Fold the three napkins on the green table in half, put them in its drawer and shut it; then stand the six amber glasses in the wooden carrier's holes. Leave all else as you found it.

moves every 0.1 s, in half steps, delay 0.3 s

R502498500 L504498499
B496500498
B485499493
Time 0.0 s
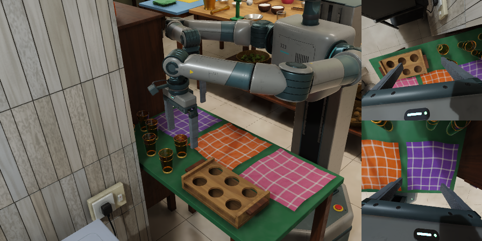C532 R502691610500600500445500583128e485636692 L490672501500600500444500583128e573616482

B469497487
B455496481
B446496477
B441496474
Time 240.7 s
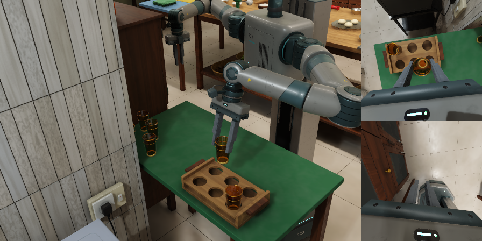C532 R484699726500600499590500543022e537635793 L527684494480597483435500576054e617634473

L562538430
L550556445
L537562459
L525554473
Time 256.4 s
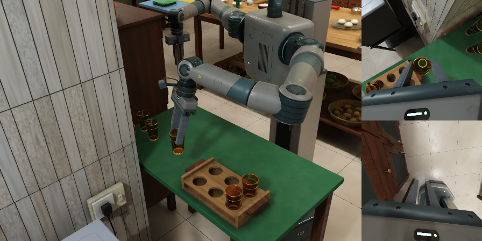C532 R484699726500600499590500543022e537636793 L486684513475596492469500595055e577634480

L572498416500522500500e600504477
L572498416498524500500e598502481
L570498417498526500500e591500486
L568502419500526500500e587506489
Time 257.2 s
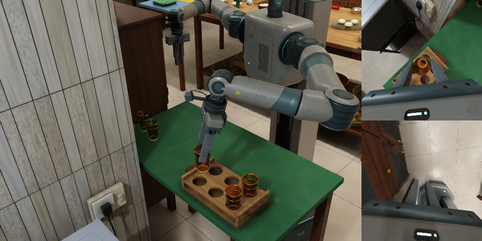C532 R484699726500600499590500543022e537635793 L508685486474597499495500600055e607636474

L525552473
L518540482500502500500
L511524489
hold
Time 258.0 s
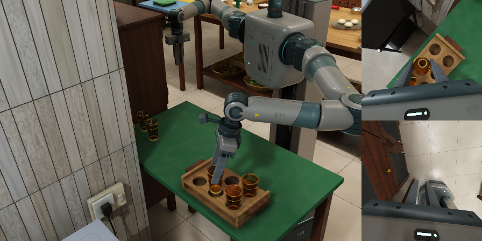C532 R484699726500600500590500543022e536636793 L514697478474597500499500600055e616640473

hold
L501496504
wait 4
L502500500
L502502500
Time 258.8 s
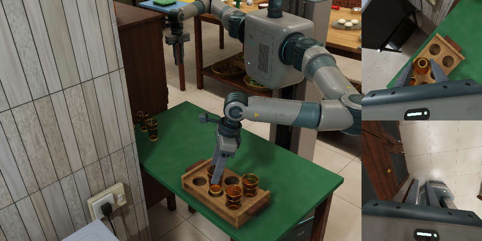C532 R484699726500600500590500543022e536636793 L514697478474597500499500600055e616640473

L500506502
L500510502
L501512504
L500514502
L502514502
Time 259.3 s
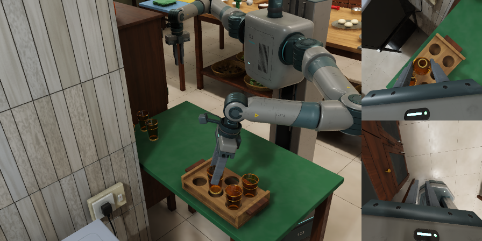C532 R484699726500600500590500543022e536636793 L514698478474596500499500600055e616641473

L502514502
L502514500
L502512500
L502512500
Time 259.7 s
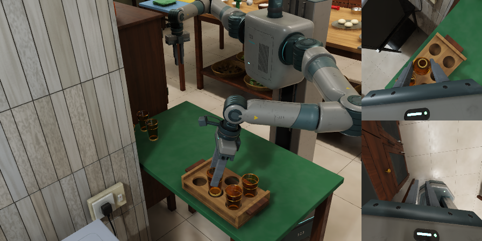C532 R484699726500600500590500543022e536636793 L514701479474597500499500600055e616642473

L502512500
L502514502
L502514502
L502514502
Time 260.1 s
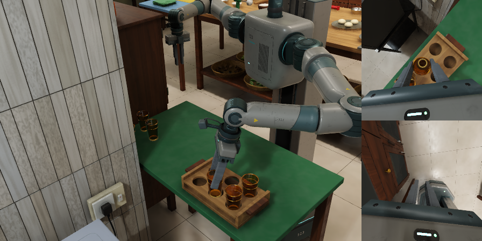C532 R484699726500600500590500543022e536636793 L514703479474596500499500600055e616642473

L502514500
L502512500
L502510500
L502508500
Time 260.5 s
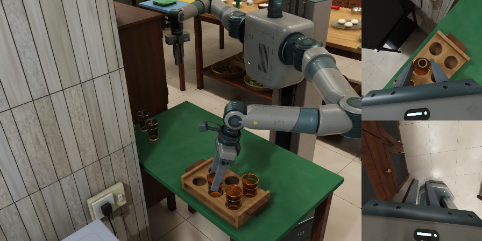C532 R484699726500600500590500543022e536636793 L514706479474597500499500600055e616643473

L502508502
hold
L502498500
hold
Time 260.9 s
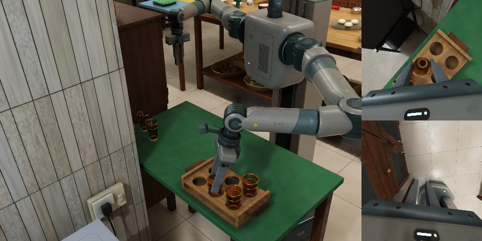C532 R484699726500600499590500543022e536636793 L514707479474596500499500600055e617644474

hold
hold
hold
hold
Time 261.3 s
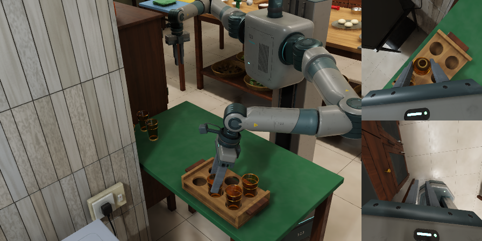C532 R484699726500600500590500543022e536636793 L514707479474596500499500600055e616644474

L502498502500500500512
hold
hold
hold
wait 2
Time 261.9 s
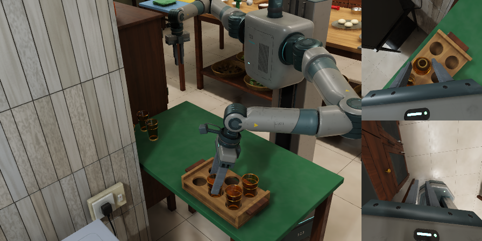C532 R484699726500600500590500543022e536636793 L514707479474597500499500600067e617644474

hold
L500494500
L502486500
L502472500
L502456500
L504438501
L504436501
L504452501
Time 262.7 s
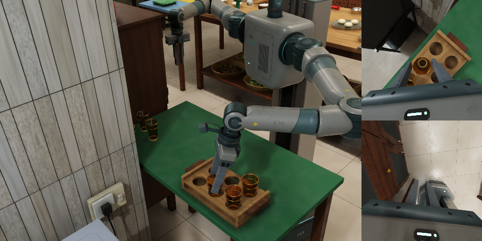C532 R484699726500600500590500543022e536636793 L514704479474596500499500600067e616643473

hold
hold
hold
hold
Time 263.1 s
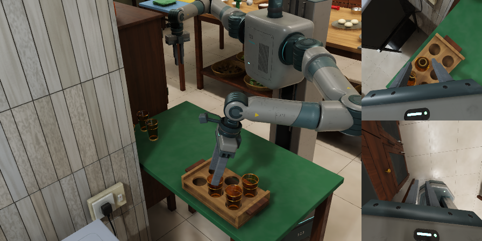C532 R484699726500600500590500543022e536636793 L514696479474596500499500600067e616641473

L496492513500496500503
L487486528500490500509
L478480549500484500500
L470478566500478500500
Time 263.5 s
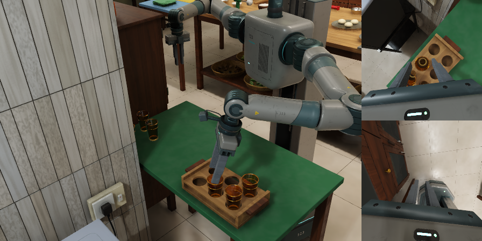C532 R484699726500600500590500543022e536636793 L514695479474597500499500600070e616641473

L462480579500476500500
L455486588500476500500e428492503
L452494595500480500500
L450498597500482500503
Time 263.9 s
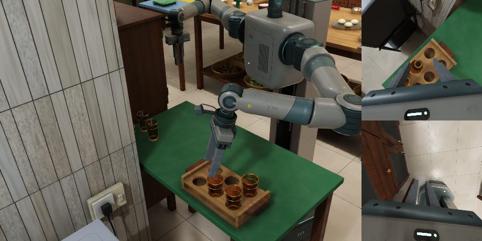C532 R484699726500600500590500543022e536636793 L510692488474597497488500599076e610640473

L448498597500482500500
L448498597500482500500
L448498595500484500500
L448498597500484500500
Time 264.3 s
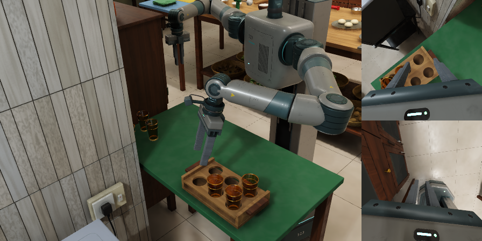C532 R484699726500600500590500543022e536636793 L502692503475597494477500597079e597639475

L448498597502484502500
L446498598500484502500e400494535
L446498596500484502500
L446498596500484500500
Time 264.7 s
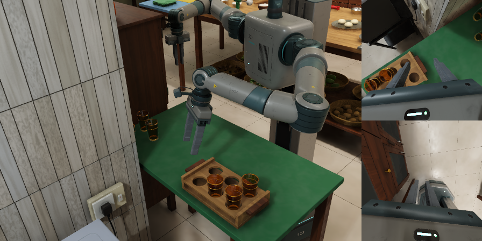C532 R484699726500600500590500543022e536636793 L492692520476597491467500595079e581640479

L446500596500484500500
L448500595502484500500
L448498595502484500500
L446498596500484502500
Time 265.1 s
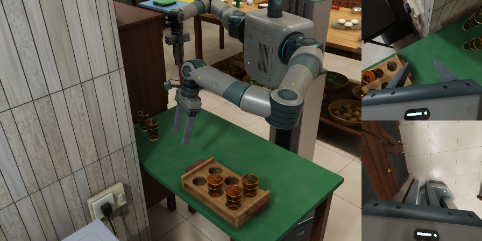C532 R484699726500600500590500543022e537635793 L483692535477597489459501591079e564639486

L445498594500482502500e406494568
L445500594500482502500e407490574
L445500594500482500500e411492578
L445500594500482500500
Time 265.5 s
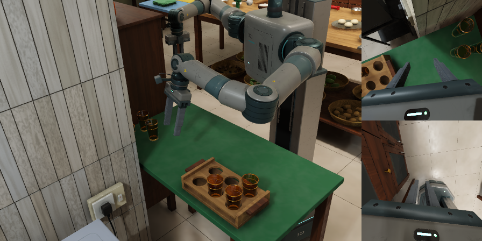C532 R484699726500600500590500543022e537635793 L476692548478597487452500588079e549639496

L443498594500480500500
L443500592500480502500
L445506592500482502500
L446518585500486502500
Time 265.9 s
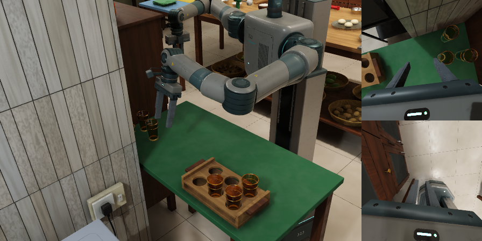C532 R484699726500600500590500543022e537636793 L467692563479597485443501582079e535637509

L455542572500490502500
L465564555
L475578529e480542535
L483576508
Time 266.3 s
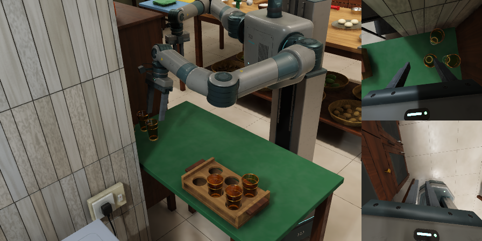C532 R484699726500600500590500543022e536636793 L458695577481597483436501577079e524639522

L487562496
L491546493
L495526495
hold
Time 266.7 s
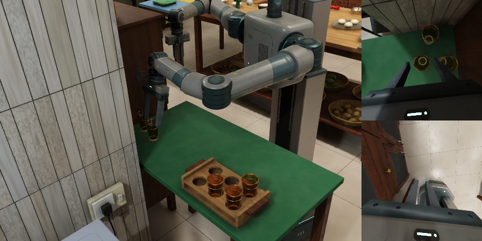C532 R484699726500600499590500543022e536636793 L454708580480597483435500576079e522645527

L502504498
hold
hold
hold
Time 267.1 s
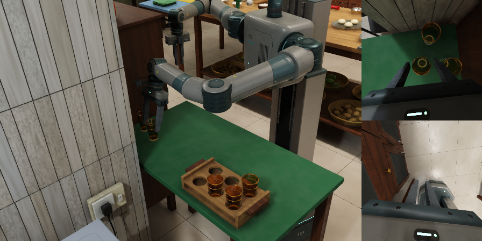C532 R484699726500600499590500543022e537636793 L453710580480597483435500576079e522647527

L502498500
L502498500500500500497
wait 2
L502498500500500500497
hold
L502498500500500500497
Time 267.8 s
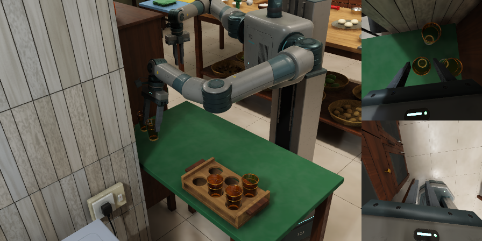C532 R484699726500600499590500543022e537636793 L453710579480597483435500576076e522648527

hold
L502498500500500500497
hold
L502498498500500500497
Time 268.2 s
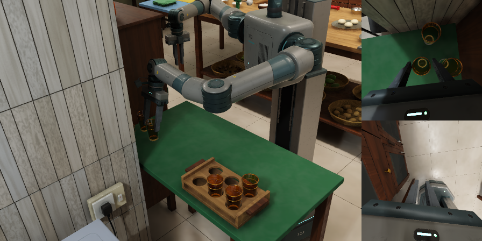C532 R484699726500600499590500543022e536636793 L453711580480597483435500576070e522648527

hold
L502498498500500500497
hold
L504498499500500500497
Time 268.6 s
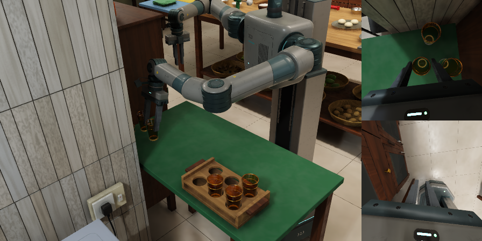C532 R484699726500600499590500543022e536636793 L453711580481597483435500576064e522648527

hold
L504498499500500502497
L502498500
L502498500500500500497
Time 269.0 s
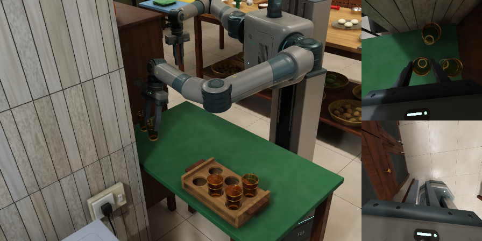C532 R484699726500600499590500543022e536636793 L453711579481597483435501576058e522648527

hold
hold
L502498500500500500497
hold
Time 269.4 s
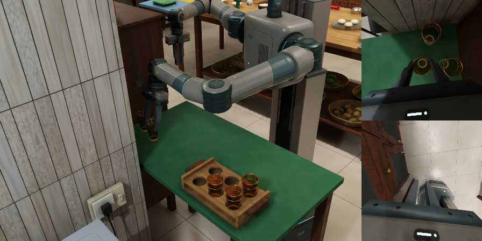C532 R484699726500600499590500543022e537636793 L453711579481597483435500576055e522648527

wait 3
L504498498
hold
hold
L502482498
L502464500
L502438500502500502500
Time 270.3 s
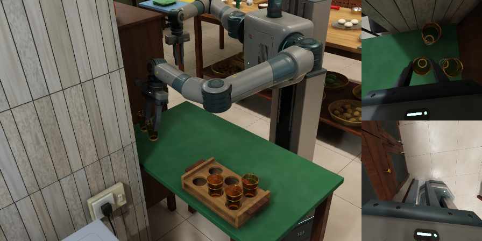C532 R484699726500600499590500543022e537636793 L453711579481597483435500576055e522648527

L506420497
L513406488502504502500e506448485
Re496498499 L521400477500510500500e513440476
L536406463500512500500e527442458
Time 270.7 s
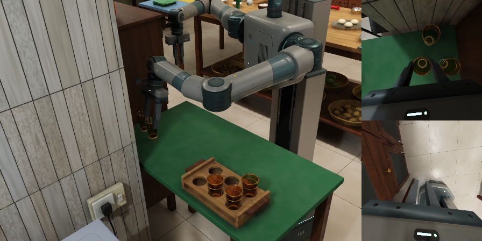C532 R484699726500600499590500543022e537636793 L453705579480597483435500576055e522644526

L546418448500514500500
L558442436500518500500
L567464425500522500500
L572482418500524500500
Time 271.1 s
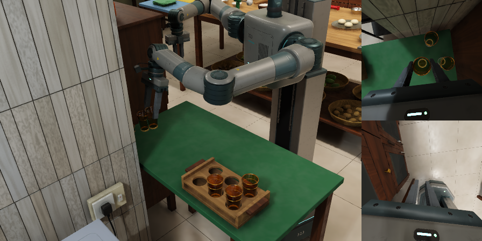C532 R484700726500600499590500543022e537636793 L457689575479597485439499580055e526635520

L576492418500524500500
L576496418500522498500
L576496418500520498500
L576496416500520498500
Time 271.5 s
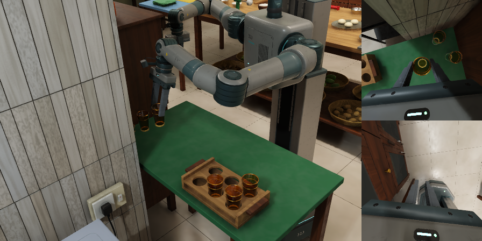C532 R484699726500600499590500543022e536636793 L468685563477596488450499586055e537634506

L576498416500520500500e594502430
L576498416500520500500
L576498416500518500500
L576498416500518500500
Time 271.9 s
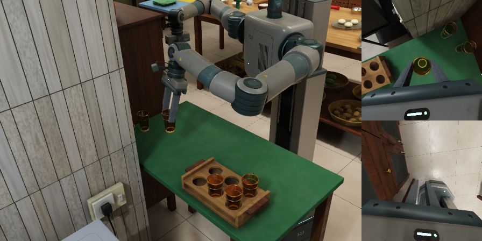C532 R484699726500600499590500543022e537636793 L478684551476597490459499591055e551635494

L576498416500518500500
L576498416500518500500
L576498416500518498500
L576496416500518500500
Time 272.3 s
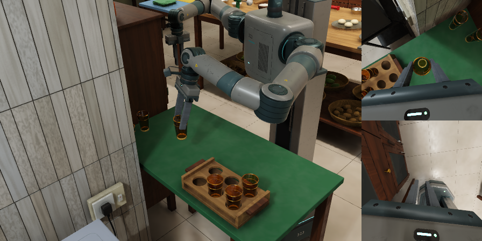C532 R484699726500600499590500543022e537636793 L490684536475596493470499595055e568636484

L576498418498520500500
L576498416498520500500
L576498416498520498500
L576498416500520498500e615498481
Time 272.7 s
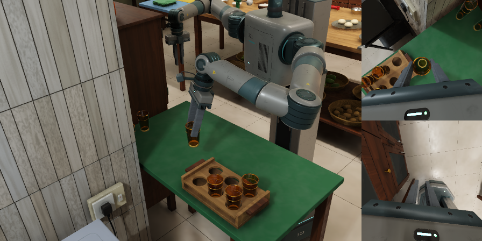C532 R484699726500600499590500543022e537636793 L502684523474596496480499598055e586638477

L576498418500522498500e617498485
L576498416500522500500e616496493
L575502420500524500500
L569520425500520500500
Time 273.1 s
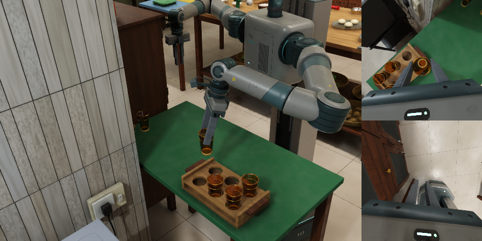C532 R484699726500600499590500543022e537636793 L512684511474597498489500599055e605638474

L562540434500516500500
L550556445
L539562459498506500500
L527554472498504500500
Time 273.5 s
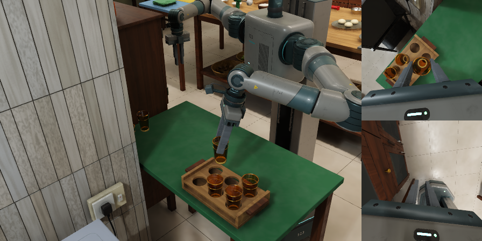C532 R484699726500600499590500543022e536636793 L524687498474597501502499600055e622638474

L520542481
L511524491
hold
hold
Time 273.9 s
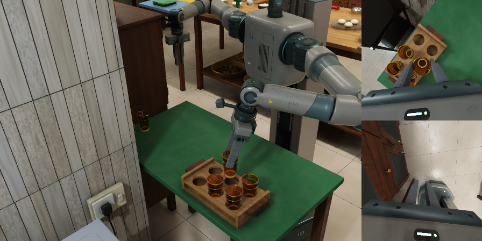C532 R484699726500600500590500543022e536636793 L529695492474597502505500600055e629640474

hold
hold
hold
hold
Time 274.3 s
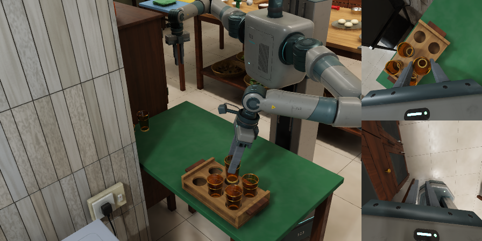C532 R484699726500600500590500543022e536636793 L530698491474597502506500600055e630641475

hold
L500498502
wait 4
L502500502
L500504502
L501508504
L501510504
L501512504
L500512502
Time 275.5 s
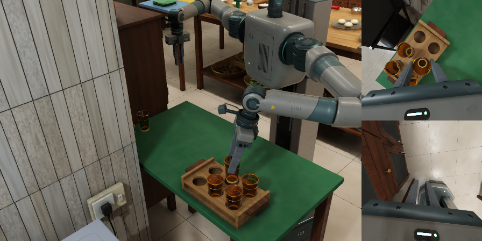C532 R484699726500600500590500543022e536636793 L529699492474597502506500600055e630641474

L502514502
L502512502
L502512500
L502512500
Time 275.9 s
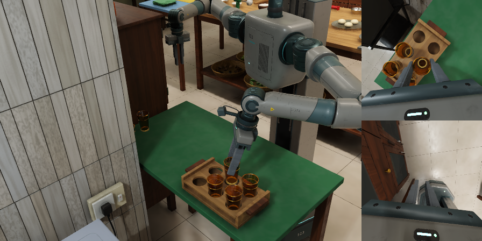C532 R484699726500600500590500543022e536636793 L529701492474597502506500600055e630642475

L502512500
L502514502
L502514502
L502514502
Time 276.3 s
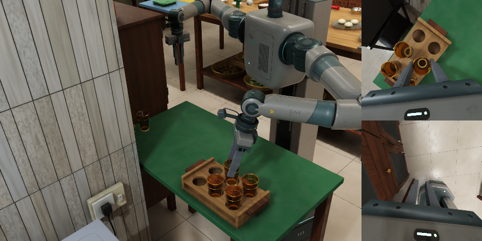C532 R484699726500600500590500543022e536636793 L529703492474597502506500600055e630642475

L502512500
L500510500
L500510500
L500508500
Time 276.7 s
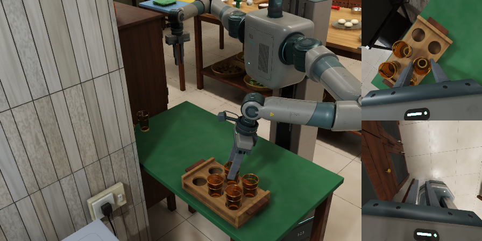C532 R484699726500600500590500543022e536636793 L529706492474597502506500600055e630643475

L502508502
L502508502
hold
L502498500
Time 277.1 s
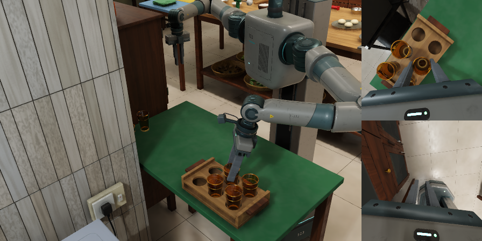C532 R484699726500600500590500543022e536636793 L529707492474597502506500600055e630643475

hold
hold
hold
hold
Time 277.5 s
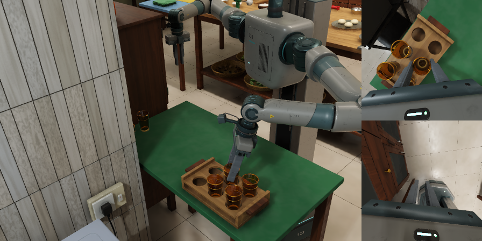C532 R484699726500600500590500543022e536636793 L529707492474597502506500600055e630643475

hold
L502498502500500500512
hold
hold
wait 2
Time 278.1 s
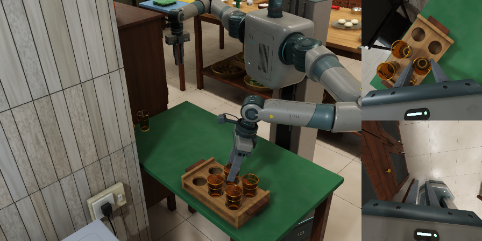C532 R484699726500600500590500543022e536636793 L529707492474597502506500600067e630643475

hold
L502498500
L502494500
L502486500
L502472500
L504456499
L504440501
L504436501
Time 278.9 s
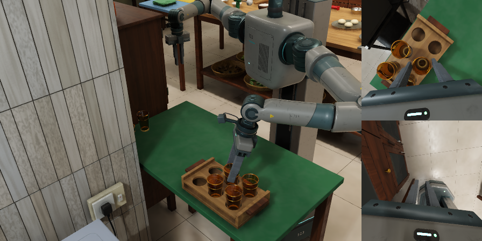C532 R484699726500600500590500543022e536636793 L529706492474597502506500600067e630643475

L502452502
hold
L502490500
hold
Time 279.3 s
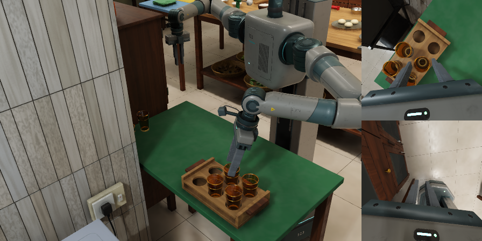C532 R484699726500600500590500543022e536636793 L530698492474597502506500600067e630641475

hold
L491492507500496500503
L476486517500490500509
L456480532500482500500
